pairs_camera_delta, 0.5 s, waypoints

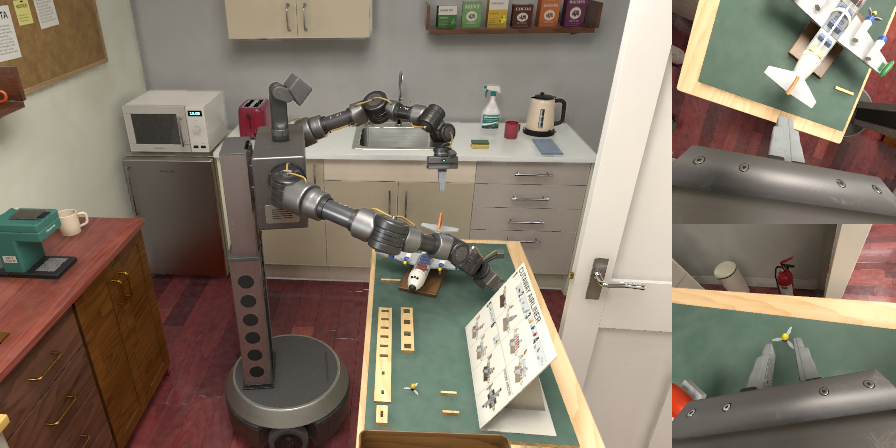R 559 210 1768, 73 48 50, 30 44 -85, 27. L 408 -141 2039, 3 98 19, -100 3 -1, 0. Base. Camera 1080, -2 -89 -46

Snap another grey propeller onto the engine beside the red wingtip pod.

R: position x=+35 y=+23 z=+23 rotation rx=-0.1 ry=+0.5 rz=+0.0 | L: position x=+0 y=+0 z=+0 | base forward=+0 left=+0 turn_left=+0.0
